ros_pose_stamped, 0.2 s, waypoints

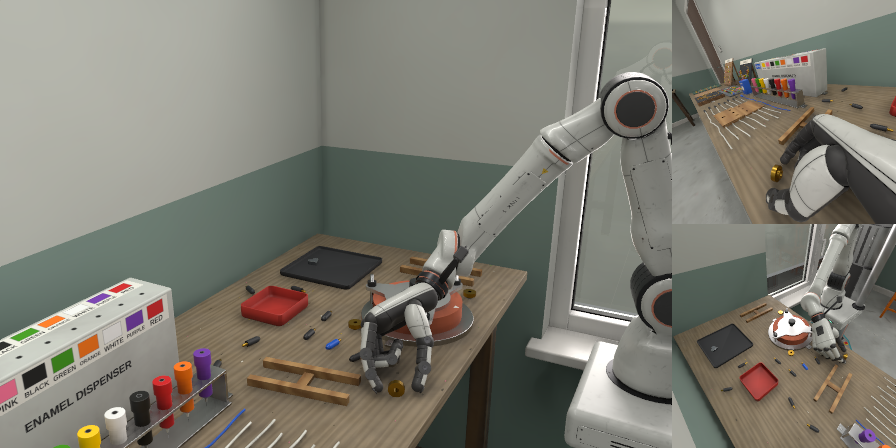R 449 332 20, -37 62 -69, 85 52 1, 30, tips 22 30 177, 22 100 178, 9 62 105, -14 57 94, -31 55 85. Base. Camera 47 1217 648, 48 -81 -33, -86 -50 -1
pose: {position: {x: 0.4494, y: 0.3317, z: 0.0200}, orientation: {x: -0.447, y: -0.802, z: -0.199, w: 0.342}}
gripper: {position: 0.0296}
thumb: {thumb_x: 0.0219, thumb_y: 0.0301, thumb_z: 0.1770}
index: {index_x: 0.0215, index_y: 0.1001, index_z: 0.1785}
middle: {middle_x: 0.0090, middle_y: 0.0620, middle_z: 0.1052}
ring: {ring_x: -0.0138, ring_y: 0.0567, ring_z: 0.0935}
little: {little_x: -0.0306, little_y: 0.0551, little_z: 0.0850}
base: {forward: 0.0000, left: 0.0000, turn_left: 0.000}

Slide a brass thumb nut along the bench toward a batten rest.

pose: {position: {x: 0.4494, y: 0.3326, z: 0.0190}, orientation: {x: -0.446, y: -0.805, z: -0.200, w: 0.337}}
gripper: {position: 0.0277}
thumb: {thumb_x: 0.0179, thumb_y: 0.0320, thumb_z: 0.1769}
index: {index_x: 0.0214, index_y: 0.0998, index_z: 0.1784}
middle: {middle_x: 0.0089, middle_y: 0.0618, middle_z: 0.1047}
ring: {ring_x: -0.0138, ring_y: 0.0568, ring_z: 0.0936}
little: {little_x: -0.0303, little_y: 0.0550, little_z: 0.0850}
base: {forward: 0.0000, left: 0.0001, turn_left: 0.000}
